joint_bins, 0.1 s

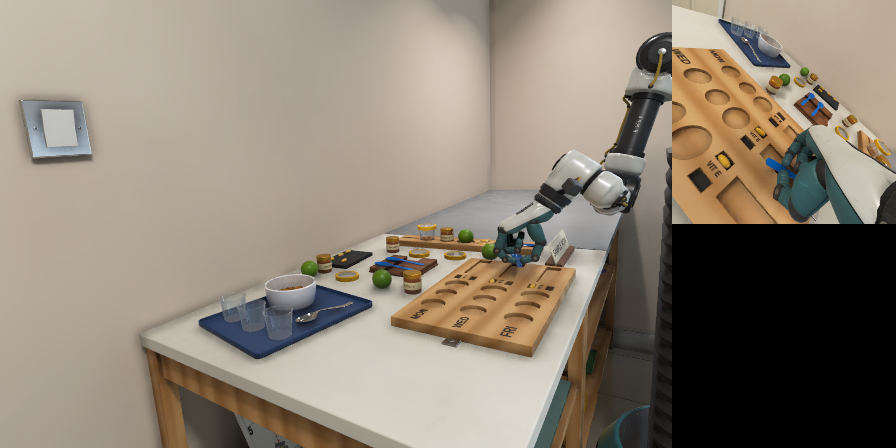R joints 8 14 96 -21 -89 72, 440 -405 35, 8 1 -100, 29 -96 1, 0, tips 17 36 106, 19 56 107, 7 44 69, -9 41 61, -21 40 56. Torso joints 392. Base. Camera 1351 -178 316, -78 -60 -18, -60 80 -7

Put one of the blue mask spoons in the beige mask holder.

133 118 122 116 121 139 0 128 128 128 128 128 128 128 128 128 128 128 128 128 128 128 128 128 128 128
